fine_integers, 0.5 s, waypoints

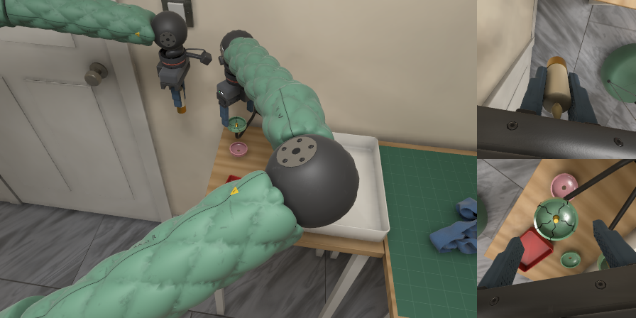R 860 -327 189, 0 0 -100, 90 -44 0, 84. L 825 -162 219, 0 0 -100, -98 -19 0, 24. Camera 164 -612 852, 61 25 -75, 38 -93 0
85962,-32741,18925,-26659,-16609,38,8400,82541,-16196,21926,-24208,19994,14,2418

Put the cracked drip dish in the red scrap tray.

86436,-32109,14882,-26501,-16832,61,8400,82536,-16220,21959,-24212,19987,18,1825
